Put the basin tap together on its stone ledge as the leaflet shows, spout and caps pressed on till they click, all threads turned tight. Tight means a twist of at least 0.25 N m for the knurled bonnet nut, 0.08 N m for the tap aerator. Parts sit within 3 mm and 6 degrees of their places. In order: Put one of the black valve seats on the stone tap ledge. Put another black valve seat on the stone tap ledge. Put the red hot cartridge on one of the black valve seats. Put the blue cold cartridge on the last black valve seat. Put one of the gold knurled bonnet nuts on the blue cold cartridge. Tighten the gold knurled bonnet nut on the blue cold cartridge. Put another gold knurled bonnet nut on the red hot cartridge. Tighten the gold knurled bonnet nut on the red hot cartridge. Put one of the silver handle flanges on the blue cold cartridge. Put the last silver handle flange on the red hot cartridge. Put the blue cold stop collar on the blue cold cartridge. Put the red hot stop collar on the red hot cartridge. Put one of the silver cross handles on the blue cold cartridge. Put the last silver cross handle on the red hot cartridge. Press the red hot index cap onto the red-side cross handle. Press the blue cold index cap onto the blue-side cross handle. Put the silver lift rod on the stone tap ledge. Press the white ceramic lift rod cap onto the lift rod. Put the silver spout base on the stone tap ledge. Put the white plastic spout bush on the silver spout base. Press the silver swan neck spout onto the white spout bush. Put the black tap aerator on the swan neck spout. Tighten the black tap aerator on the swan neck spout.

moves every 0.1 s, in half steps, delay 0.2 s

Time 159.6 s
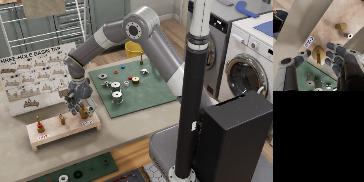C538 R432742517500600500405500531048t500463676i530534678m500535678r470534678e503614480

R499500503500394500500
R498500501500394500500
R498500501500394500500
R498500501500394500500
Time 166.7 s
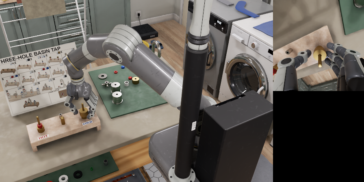C538 R431743517500600500599500516048t500464676i530534678m500535678r470534678e488619457

R503498496500394500500
R504500498500394500500
R504500498498394501500
R505500497498394501500
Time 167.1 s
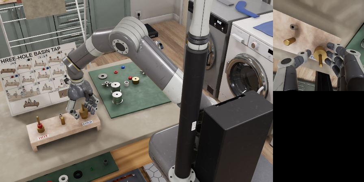C538 R431743516500600501556499583048t500464676i530535678m500535678r470534678e493616464

R504498500500394500500
R504498500500394500500
R504500500500396500500
R505502502499396498500
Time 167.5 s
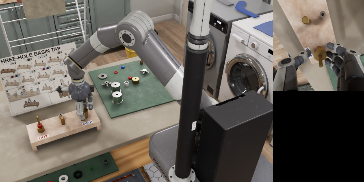C538 R432742516500600500477500597048t500464676i530535678m500535678r470534678e498614471

R504500503499394498500
R502500504498394501500
R502500504498394501500
R503498505500394500500
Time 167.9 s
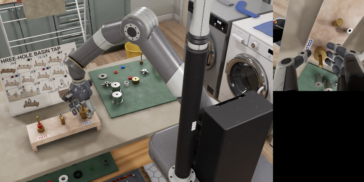C538 R433743516500600500413500549048t500464676i530535678m500535678r470534678e502614478

R500498504500396500500
R500500504500396500500
R500502504500394500500
R499500503500394500500
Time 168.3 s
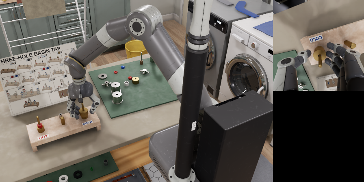C538 R433742517500600500405500470048t500464676i530535678m500535678r470534678e506614485

R496500502500394500500
R496500502500394500500
R496500502500396500500
R496500502500394500500
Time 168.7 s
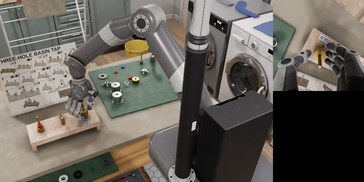C538 R432743518500600500457500410048t500464676i530535678m500535678r470534678e509616491

R496500502500394500500
R496500500500398500500t500504500i500496500m500495500r500496500
R497500499500412500500t500510500i500489500m500489500r500489500
R497500499500432500500t500507498i500496499m500496499r500497499
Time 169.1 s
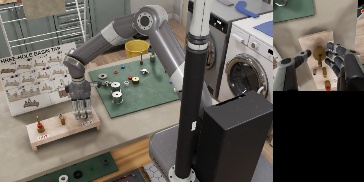C538 R432743518500600500536500407047t500464676i530534678m500534678r470534678e512619498

R500500500500464500500t500515495i500494498m500492497r500494498
R499500503500490500500t500523490i500491496m500487495r500491496
Rt500524490i500489496m500484495r500489496
R502498499t500525490i500487497m500478494r500488497
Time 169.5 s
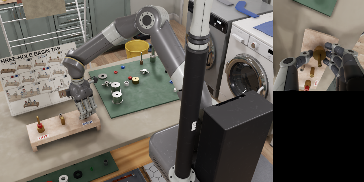C538 R431743518500600500564500423035t500475673i530525676m500532678r470525676e513620500

Rt500523491m500476494r500492499
Rt500523491m500474494r500494500
Ri500497500m500473493
Rt500521492i500499500r500499500
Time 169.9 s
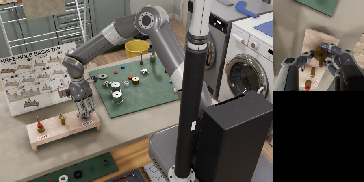C538 R431743518500600500563500423033t500478673i530513673m500534678r470513673e512620500

R504500495500504500500t500517494i500502501m500479495r500502501
R505500497500528500500t500514496i500504502m500481496r500504502
R505500497500556500500t500512496i500505502m500482496r500505502
R507500496500582500500t500510497m500483497
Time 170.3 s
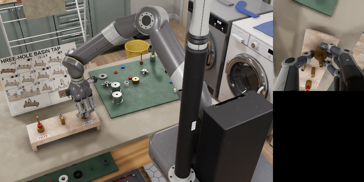C538 R431743518500600500556500417034t500477674i530513674m500534679r470514674e512620499

R507502496500600500500t500508497i500504501m500484497r500504501
R507502496500606500500t500507498e483484464
R507502496500608500500t500507498i500503501m500484496r500503501e483486464
R504502495502610499500
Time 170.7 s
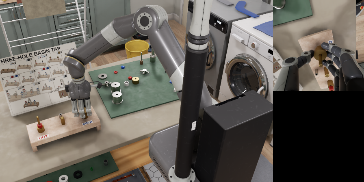C538 R432742518500600500490500400034t500475675i530518676m500533679r470518676e510617494

R504502495500610500500
R503502494500608500500t500510497i500499500m500484496r500499500
R503502494499606498500
R503502494500606500500
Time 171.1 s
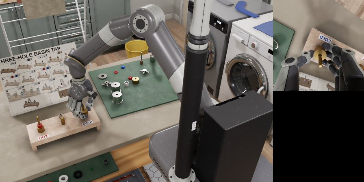C538 R433742518500600501420500440034t500475675i530519676m500532679r470520676e507615487

R501502493500608500500
R501502493500608500500
R499502494500606500500
R497502495500606500500t500508497i500501500r500501500
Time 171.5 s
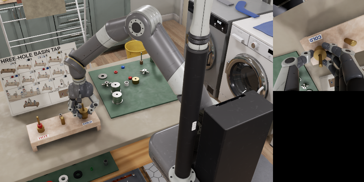C538 R433743517500600500402500518034t500475675i530518676m500532679r470519676e503614481

R497502495500608500500
R495502496500608500500t500508498m500485497
R495502496500606500500t500509497
R495502496501606502500t500511497i500499500m500484496r500499500
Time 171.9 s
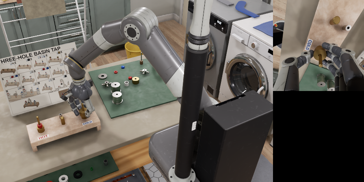C538 R433743516501600500438500578034t500475675i530519676m500532679r470519676e501614476

R495502498501606502500
R496502500500606500500
R494502501500606500500t500509497
R495502503500606500500m500486496
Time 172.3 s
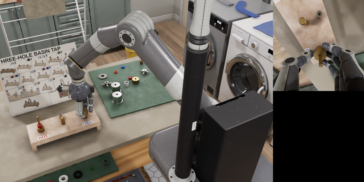C538 R432743516500600500525500597034t500475675i530518676m500533679r470519676e496615468

R496502502500606500500t500508498i500501500m500486497r500501500
R497502504500606500500t500507498
R497502504500606500500m500485496
R500502504500606500500
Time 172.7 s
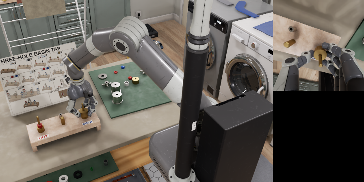C538 R431743516500600500588500548034t500475675i530519676m500533679r470519676e491617461

R500502504500604500500
R500502504502588499500e475520466
R502502504502568499500t500509497m500484496
R501502502500538500500
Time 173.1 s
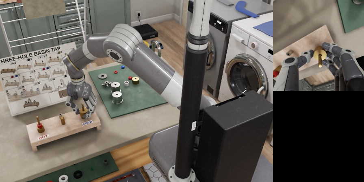C538 R431743517500600500597500474034t500475675i530519676m500532679r470519676e486621454

R501502502500512500500
hold
hold
Rt500505499m500492499
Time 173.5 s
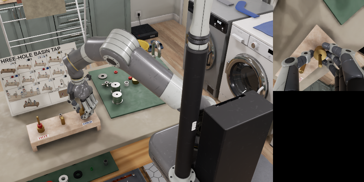C538 R431743517500600500591500458034t500475675i530519676m500532679r470519676e485622452

Rt500500501m500499500
Rt500498500i500502500m500501500r500502500
Rt500497500i500503500m500503500r500503500
Rt500496499i500505500m500504499r500505500
Rt500493500i500509501m500505499r500509501
Ri500509501m500502499r500509501
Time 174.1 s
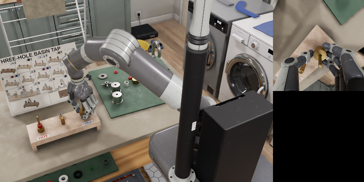C538 R431743517500600500591500458039t500473676i530521676m500535679r470521676e485622452

Ri500508501m500497499r500508501
Rt500497501i500505501m500495500r500505501
Rm500496500
R502498499500486500500t500497500i500503501m500499500r500503501
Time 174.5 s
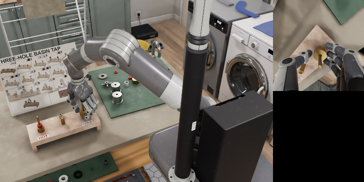C538 R431743517500600500591500458046t500467675i530531677m500536678r470531677e485622452

R501500497500460500500
R499500498500432500500r500502500
R499500498500408500500t500499500
R501498497500398500500
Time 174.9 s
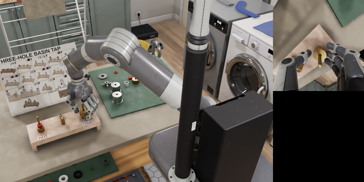C538 R431743517500600500598500478047t500464676i530534678m500534678r470534678e487620455

R503500496500394500500
R503500496498394501500
R503500496500394500500
R504498498500394500500
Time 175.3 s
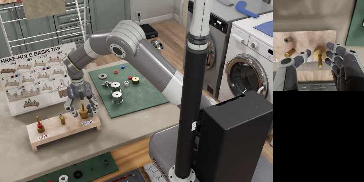C538 R431743516500600500584500554048t500463676i530534678m500535678r470535678e492617462

R505498497500394500500
R504500500500394500500
R504500500499396498500
R504500500499396498500
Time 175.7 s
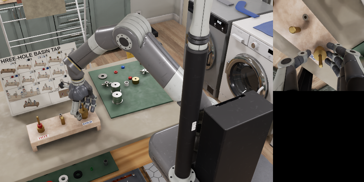C538 R432743516500600500517500599048t500463676i530534678m500535678r470535678e497615469

R503500501498394501500
R504500503498394501500
R504500503500394500500
R504500503500396500500
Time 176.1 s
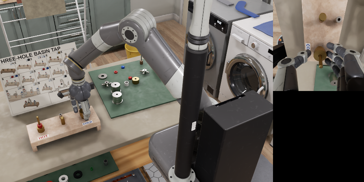C538 R433743516500600500440500580048t500463676i530534678m500535678r470535678e501614476

R502500504500396500500
R501500506500394500500
R500500504500394500500
R499500503500394500500
